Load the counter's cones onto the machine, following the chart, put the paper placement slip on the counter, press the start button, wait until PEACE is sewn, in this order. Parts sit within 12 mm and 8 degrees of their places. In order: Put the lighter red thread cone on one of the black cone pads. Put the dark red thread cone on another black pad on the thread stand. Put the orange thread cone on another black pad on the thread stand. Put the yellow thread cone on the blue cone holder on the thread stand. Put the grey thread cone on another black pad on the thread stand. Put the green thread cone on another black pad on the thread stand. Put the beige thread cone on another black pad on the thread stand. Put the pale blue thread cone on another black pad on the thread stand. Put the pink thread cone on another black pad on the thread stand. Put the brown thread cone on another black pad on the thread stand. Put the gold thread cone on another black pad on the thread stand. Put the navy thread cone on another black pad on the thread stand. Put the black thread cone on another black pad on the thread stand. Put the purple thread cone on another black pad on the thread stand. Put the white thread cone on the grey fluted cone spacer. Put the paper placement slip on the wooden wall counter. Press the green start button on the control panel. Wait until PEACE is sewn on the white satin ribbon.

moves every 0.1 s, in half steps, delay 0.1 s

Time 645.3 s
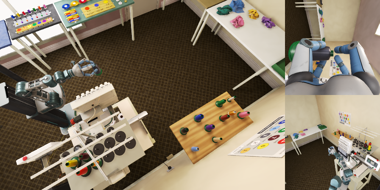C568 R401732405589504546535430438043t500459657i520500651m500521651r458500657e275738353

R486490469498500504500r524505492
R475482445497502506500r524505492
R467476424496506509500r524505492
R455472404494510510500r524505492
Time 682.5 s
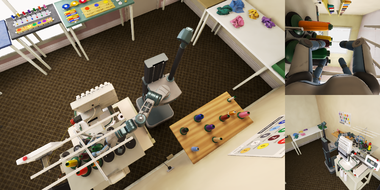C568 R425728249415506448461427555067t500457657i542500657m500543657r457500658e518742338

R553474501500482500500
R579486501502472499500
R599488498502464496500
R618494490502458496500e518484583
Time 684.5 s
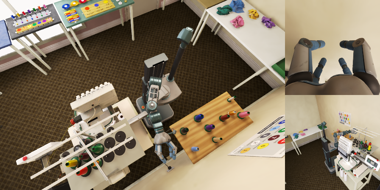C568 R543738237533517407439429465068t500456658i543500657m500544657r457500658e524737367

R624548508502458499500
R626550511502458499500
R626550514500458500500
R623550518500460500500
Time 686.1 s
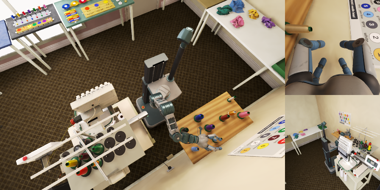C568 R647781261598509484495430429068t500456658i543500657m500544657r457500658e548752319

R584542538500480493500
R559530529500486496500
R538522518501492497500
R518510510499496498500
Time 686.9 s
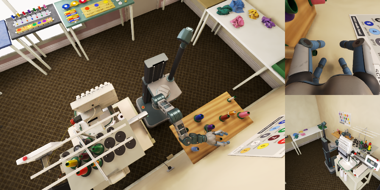C568 R668791271600504501503429430068t500456658i543500657m500544657r457500658e562761310

R501512497
R500528496502500499500
R500540496
R498544497
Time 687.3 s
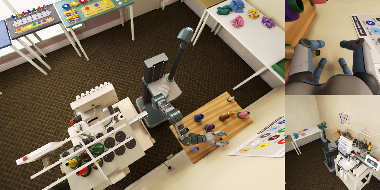C568 R668795270600503501503430429068t500456658i543500657m500544657r457500658e563762309

R497542499
R500538500
R500528500
R500518500
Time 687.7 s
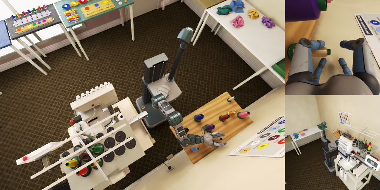C568 R667804270600503501503430429068t500456658i543500657m500544657r457500658e564767306

hold
R500502500
hold
Rt500512500i489500500m500488500r512500500
hold
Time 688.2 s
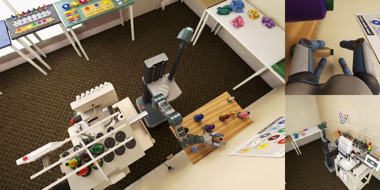C568 R667805270600503501503430429068t500457658i543500657m500543657r457500658e564768305

Rt500512500i489500500m500488500r512500500
Rt500510500i489500500m500488500r509500500
Rt500502499i498500500m500498500r503500499
Rt500505497i496500498m500496498r509500496
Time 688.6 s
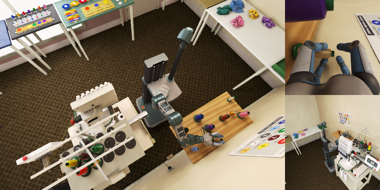C568 R667805270600503501503430429042t500468659i529500657m500529657r465500659e564768305

Rt500508496i493500496m500493496r516500493
Rt500511496i489500495m500489495r519500493
Rr517500493
Ri495500498
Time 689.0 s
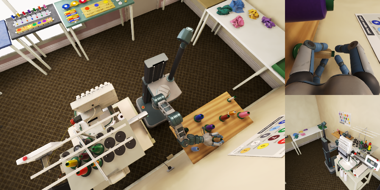C568 R667805270600503501503430429034t500468657i522500653m500521654r467500658e564768305

Ri499500499m500498499r516500494
hold
hold
R500492500
R500482500
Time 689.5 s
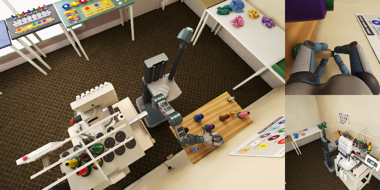C568 R667805270600503501503430429033t500468657i520500652m500519653r467500657e564768305

R500468500
R500456500
R501442502
R501428502
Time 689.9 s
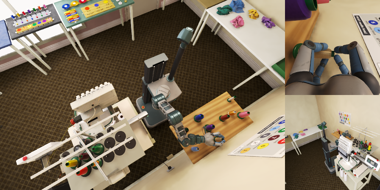C568 R667798270600503501503430429033t500468657i520500652m500519653r467500657e564765307

R500418500
R499414498e486472523
R500418500
R498426501
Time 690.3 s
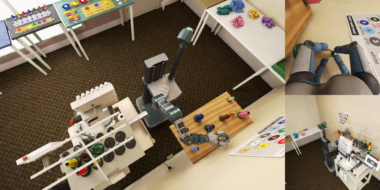C568 R668781270600503501503430429033t500468657i520500652m500519653r467500657e561758312

R500442500
R500460500
R500480500
R500494500
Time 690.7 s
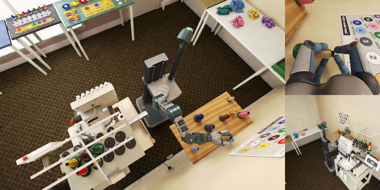C568 R667770270600503501503430429033t500468657i520500652m500519653r467500657e560754315

hold
hold
hold
R486492493501504502500
R470484484500510504500
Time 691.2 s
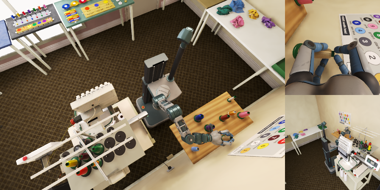C568 R667770270600503501503430429033t500468657i520500652m500519653r467500657e560754315

R448472472500518507500
R431464464501524509500
R412454452502530511500
R400448445500534512500
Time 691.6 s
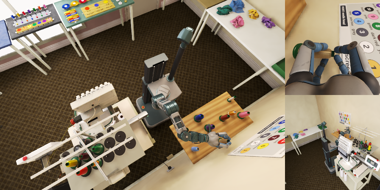C568 R655764263599509487497430428033t500468657i520500652m500519653r467500657e553748321

R392448444502536511500
R391450442503538508500r516499494
R389450443503538508500r516499494
R389450446503540508500r516499494
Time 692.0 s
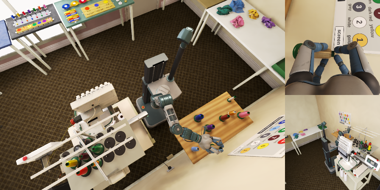C568 R632753250591516461482431430033t500468657i520500652m500519653r467500657e543742332

R388450449502540506500r516499494
R386452452502542503500r516498494e471490543
R385452455502542503500r516498494
R383454459502542503500r516498494
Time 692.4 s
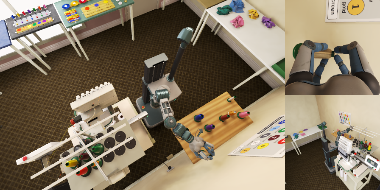C568 R608743238575520437465431437033t500468657i520500652m500519653r467500657e536739342

R382456462502544503500r516498494
R383458464501544502500r516498494
R381456467501544502500r516498494
R378458470500544500500r516498494
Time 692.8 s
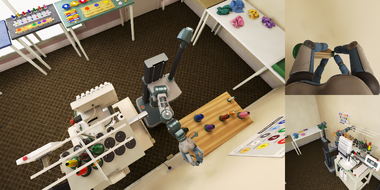C568 R582734230552522417449431449033t500468657i520500652m500519653r467500657e533737350

R378460474498544501500r516498494
R377462480498544501500r516498494
R377462482498546501500r516498494
R376464485498546501500r516498494
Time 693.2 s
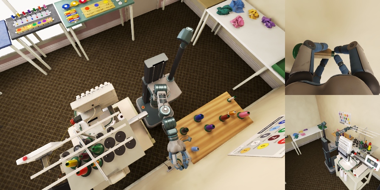C568 R555725224524522405435431468033t500468657i520500652m500519653r467500657e533737353

R375468488498544501500r516498494
R373468492496544500500r516498494e505502485
R372470497496544500500r516498494
R372472502497546502500r516498494
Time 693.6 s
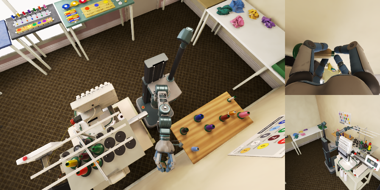C568 R527718222493520402429430491033t500468657i520500652m500519653r467500657e535737351

R375474505495546503500r516498494
R374478508495546503500r515497494
R370480513493546504500r515497494
R372482519493546504500r515497494
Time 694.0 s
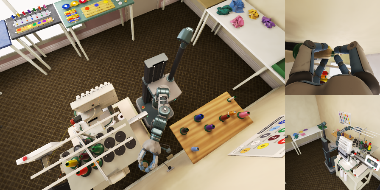C568 R499713224462517409431430516033t500468657i520500652m500519653r467500657e537738345

R374486522493546507500r516497494
R374490527493548507500r516497494
R376494530493546507500r515497494
R382500531494544509500r515497494
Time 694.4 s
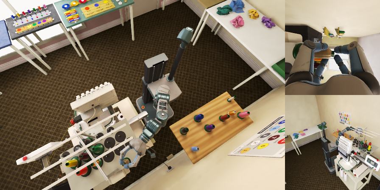C568 R475710230437512423441429538033t500468657i520500652m500519653r467500657e537740335

R394502531495540510500r515497494
R409504528495534510500r515497494
R432504520495526508500r515497494
R452504514496518505500r515497494
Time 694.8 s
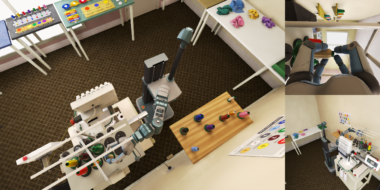C568 R450710237416504446460428556033t500468657i520500652m500519653r467500657e534745323

R478502507r515497494
R495500503r515497495
Rr515497495
Rr515497495
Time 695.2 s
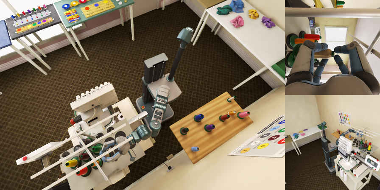C568 R445711239413502450464428560033t500468657i520500652m500519653r467500657e532748319

Rr516497494
Rr516497494
Rr516496494
Rr515496494
Rr515496494
Rr515496494
Rm500498499r515496495
Rr515496495
R500498500r515496495
R500502500r515496494
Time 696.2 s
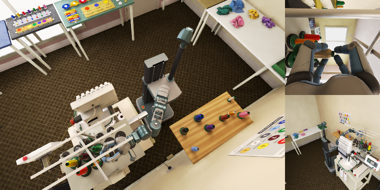C568 R445711239413502450464428559033t500468657i520500652m500519653r467500657e532748319

R500510500499502503500r515496494
R498516501r515496494
R498522501500500500500r515496495
R497528499501500497500r515496495
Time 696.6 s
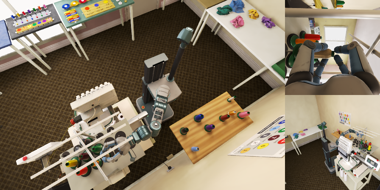C568 R445712239413501451466428560032t500468657i520500652m500519653r467500657e532746321

R494532499502500496500r515496495
R495536496504500495500r515496495
R493540497505500492500r515496494e491496508
R495540496505500492500r515496494e491498508
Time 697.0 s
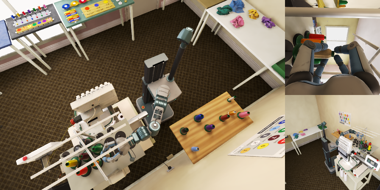C568 R444719239413504451464428559032t500468657i520500652m500519653r467500657e532744324

R493538497503500493500r515495494
R496534498503500493500r515495495
R499528498r515495495
R498520501r515495495
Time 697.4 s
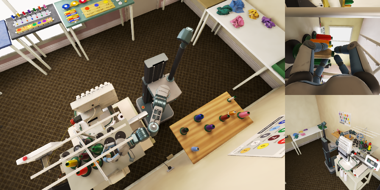C568 R443728238413509451460428557032t500468657i520500652m500519653r467500657e531744326

R500514500r515495494
Rr515495494
Rr515495494
R500500500r515495495
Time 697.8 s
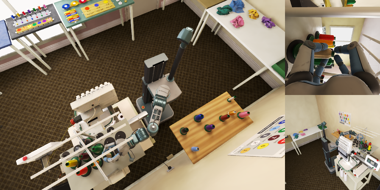C568 R443731238413510451460428557032t500468657i520500652m500519653r467500657e531743327

Rr515495495
Rr515495495
Rt500508497m500499499r512497496
Rt500503499r504499499
Rt500499500i501500500m500501500r499500500
Rt500497500i503500501m500503501r497500500
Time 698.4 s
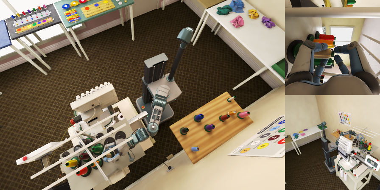C568 R443731238413510451460428557033t500467657i520500652m500519652r466500658e531743327

Rt500495500i506500501m500506501r496500500
Rt500492500i514500503m500515503r492500499
Rt500492500i515500504m500516504
Rt500496500i513500504m500514504r497500500
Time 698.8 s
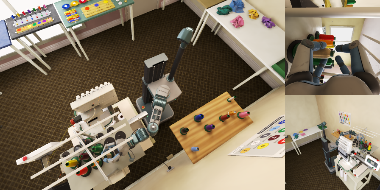C568 R443731238413510451460428557049t500460658i528500654m500528654r460500657e531743327

Rt500501500i509500503m500509502
Rt500502500
Rr501500500
Ri502500500
Rm500501500
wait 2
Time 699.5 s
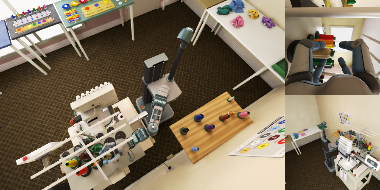C568 R443731238413510451460428557062t500459658i540500657m500540657r459500657e531743327

R501488502
R501470502499500503500
R505448504497500507500
R510436505494500509500
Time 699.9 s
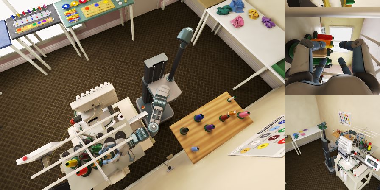C568 R443727238413509451461428557062t500459658i540500657m500540657r459500657e531744326

R523456506495496508500
R537484505498490504500
R553500504500486500500
R570504502500482500500
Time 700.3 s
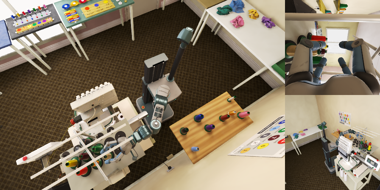C568 R449719239415504447461428557062t500459658i540500657m500540657r459500657e533742328

R596510493502472499500
R612514489501466497500
R614518488502464496500
R613522479504464495500t500497500i503500500m500503500r498500500e507494562
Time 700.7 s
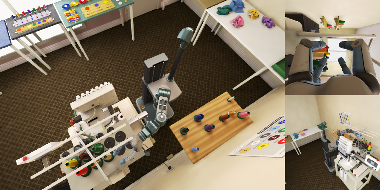C568 R470722237428504431450428548062t500459658i540500657m500540657r459500657e539738343

R611528476504462495500
R609534477505462497500
R616540480505460497500
R620544479505458497500r499500500
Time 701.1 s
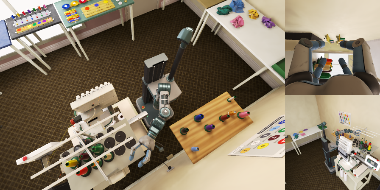C568 R494728232449508414437428531068t500456658i543500657m500543657r457500658e540737355

R618548483503456498500
R617550489503456498500
R619554492502458499500
R618556495502458499500
